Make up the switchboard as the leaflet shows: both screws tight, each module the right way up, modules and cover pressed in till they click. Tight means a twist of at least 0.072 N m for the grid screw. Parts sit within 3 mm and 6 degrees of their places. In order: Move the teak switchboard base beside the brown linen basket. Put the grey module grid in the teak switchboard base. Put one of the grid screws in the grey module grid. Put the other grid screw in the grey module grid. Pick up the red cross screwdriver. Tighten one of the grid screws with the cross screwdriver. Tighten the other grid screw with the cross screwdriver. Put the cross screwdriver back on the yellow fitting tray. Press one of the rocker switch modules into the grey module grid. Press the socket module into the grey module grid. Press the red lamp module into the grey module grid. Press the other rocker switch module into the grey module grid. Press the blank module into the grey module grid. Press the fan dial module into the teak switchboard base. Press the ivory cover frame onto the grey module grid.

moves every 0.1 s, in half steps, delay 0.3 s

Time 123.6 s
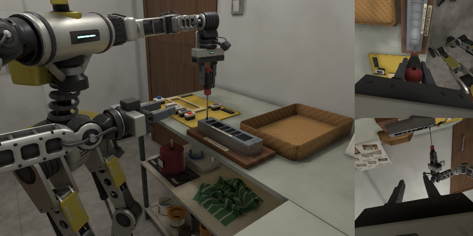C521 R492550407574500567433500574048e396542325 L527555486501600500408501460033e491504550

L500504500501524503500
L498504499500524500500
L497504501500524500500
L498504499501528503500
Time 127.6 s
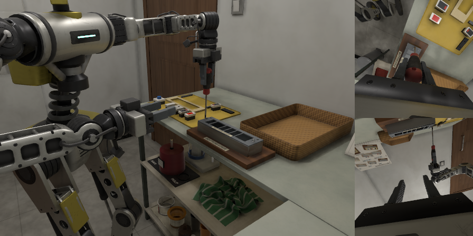C521 R492550407574500567433500574048e396542325 L526555487500600500569500573033e491504550

L501500498498380499500e501496498
L500500500498380499500
L500498500498380499500
L500500500499380502500
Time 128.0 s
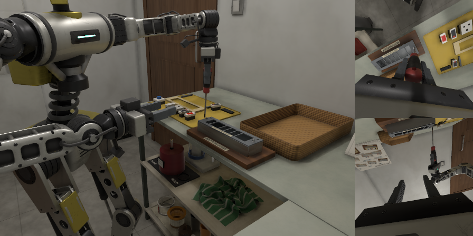C521 R492550407574500567433500574048e396542325 L526553487501600500499500600033e491504550

L501500498499380502500e501494498
L501500498500380500500
L500498500500380500500
L500498500498380499500
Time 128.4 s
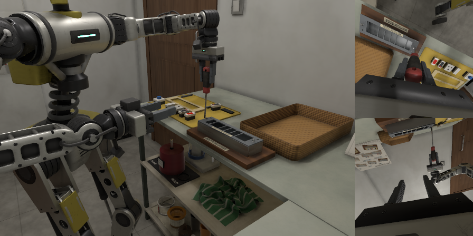C521 R492550407574500567433500574048e396542325 L526553487500600500421500561033e491504550

L502500501498378499500
L502500501500380500500e501494498
L502500501500388500500
L500500500500430500500
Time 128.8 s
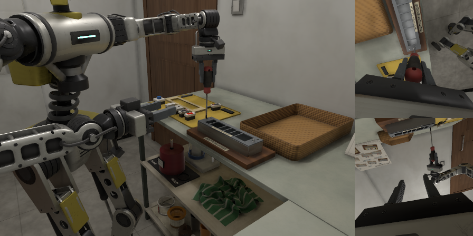C521 R492550407574500567433500574048e396542325 L526553486501600500403500476033e491503550

L500500500500474500500
hold
hold
L498508499500504500500
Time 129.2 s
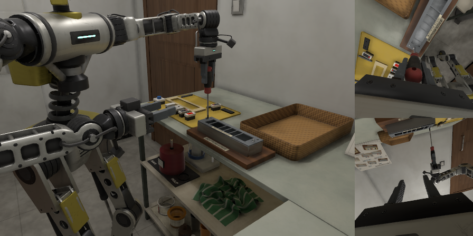C521 R492550407574500567433500574048e396542325 L526553487500600500437500422033e491502549

L497514501500512500500
L497510501500536500500
L500504500500558500500
L498502499500570500500
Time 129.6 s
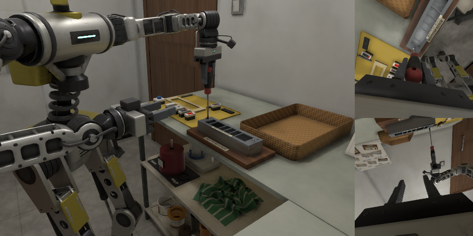C521 R492550407574500567433500574048e396542325 L526554486501600500436500423033e491503549

L498502499502572501500
L498502499501572503500
L500502500501572503500
L500502500500572500500e497496503
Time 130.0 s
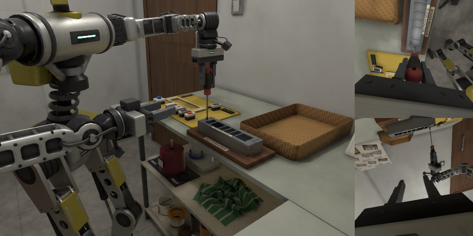C521 R492550407574500567433500574048e396542325 L526555486501600500410501457033e491503550

L499502502500570500500
L497502501500570500500
L498502499502572501500
L500502500502572501500
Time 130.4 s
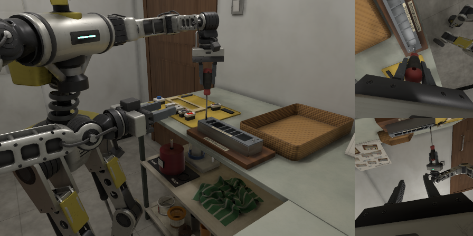C521 R492550407574500567433500574048e396542325 L526555486501600500400501510033e491503550

L500504500501572503500
L499504502501570503500
L497504501502570501500
L499504502502572501500e501494498
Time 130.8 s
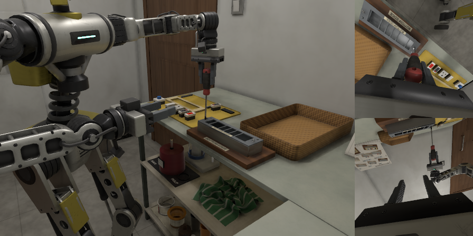C521 R492550407574500567433500574048e396542325 L526555486501600500419501559033e491504550

L499504502502572501500
L499504502502572501500
L499504502502572501500
L499504502502570501500
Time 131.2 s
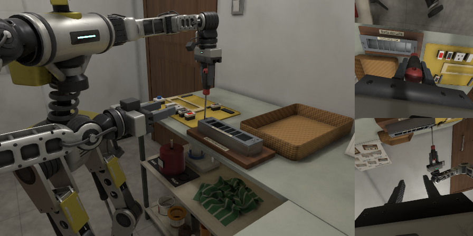C521 R492550407574500567433500574048e396542325 L526555486501600500461501592033e491503550

L501504503502570501500
L501504503502572501500
L501504503502572501500
L499504502501570498500
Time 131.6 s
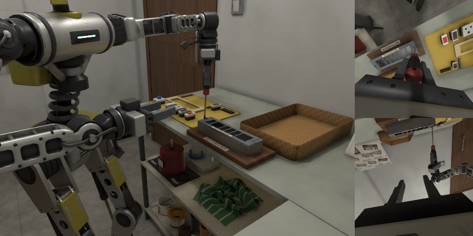C521 R492550407574500567433500574048e396542325 L526555486501600499513500599033e491504550

L501504503501566498500
L502504501503542499500e500494500
hold
L502502501500502500500
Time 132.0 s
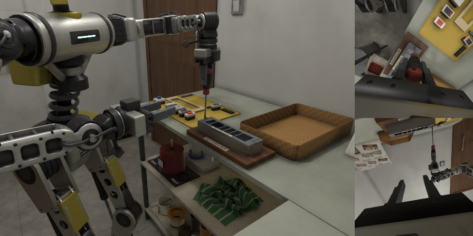C521 R492550407574500567433500574048e396542325 L526555487501600499561500579033e491504550

L501502503500500500500
hold
L500502500501496498500
L502494501501486498500
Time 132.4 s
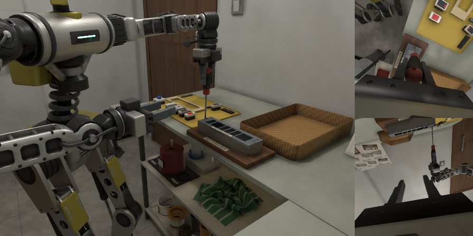C521 R492550407574500567433500574048e396542325 L526555487500600500571500570033e491503550

L502488501500470500500
L500488500500434500500
L499494497500400500500
L501498498500384500500
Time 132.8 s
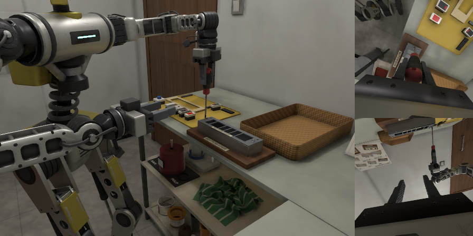C521 R492550407574500567433500574048e396542325 L526554487501600500566500575033e491503550

L501500498500380500500
L500500500498380499500e497492501
L500500500498380499500
L500498500498380499500
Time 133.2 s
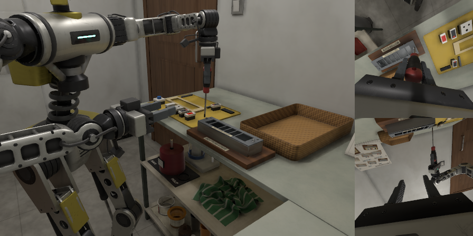C521 R492550407574500567433500574048e396542325 L526553487501600500498500600033e491503550

L501500498497380501500
L503500499499380502500
L502500501500380500500
L500500500500380500500e501496498
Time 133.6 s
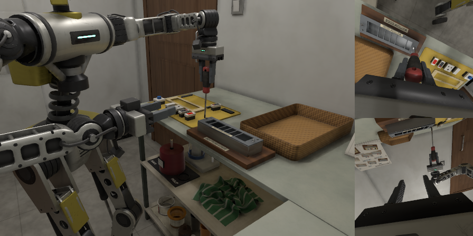C521 R492550407574500567433500574048e396542325 L526553486501600500421501561033e491503550

L500498500498380499500
L502498501498380499500
L500500500500388500500
L500500500500428500500
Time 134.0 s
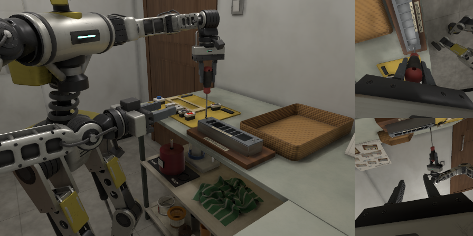C521 R492550407574500567433500574048e396542325 L526553486500600500403500476033e491503549

L500500500500474500500
hold
hold
L500508500500504500500
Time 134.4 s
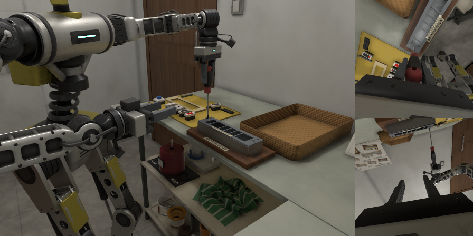C521 R492550407574500567433500574048e396542325 L526553486501600500437500422033e491503550

L499514502500512500500
L499512502500536500500e497494501
L500504500500558500500e501494498
L499504497502570501500
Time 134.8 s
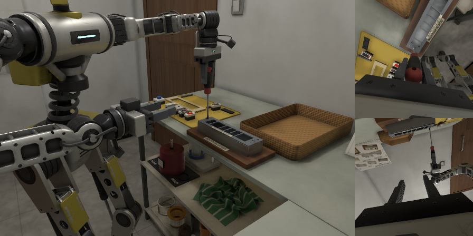C521 R492550407574500567433500574048e396542325 L526554487501600500436500423033e491503550

L498504499502572501500
L498504499499572502500
L497504501499572502500
L497504501499572502500
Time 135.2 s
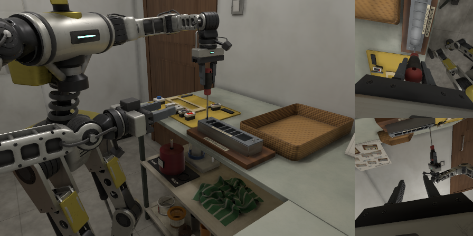C521 R492550407574500567433500574048e396542325 L526555486501600500410501457033e491503550

L497504501502572501500
L498504499502572501500
L498504499501572503500
L499504502501572503500e501496498
